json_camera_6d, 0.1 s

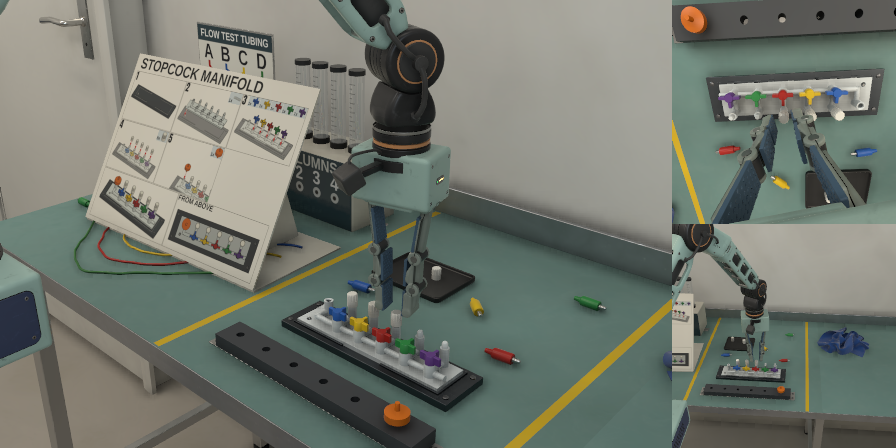R 73 83 905, 1 92 39, -85 -20 48, 22. Base. Camera 520, -1 -92 -40
{"arm": {"position": [0.073, 0.083, 0.905], "rotation": [-0.521, 0.339, -0.784, -0.854, -0.199, 0.481], "gripper": 0.022}, "base": [0.000, 0.000, 0.000]}

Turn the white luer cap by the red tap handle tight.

{"arm": {"position": [0.073, 0.086, 0.906], "rotation": [-0.213, 0.385, -0.898, -0.977, -0.076, 0.199], "gripper": 0.022}, "base": [0.000, 0.000, 0.000]}
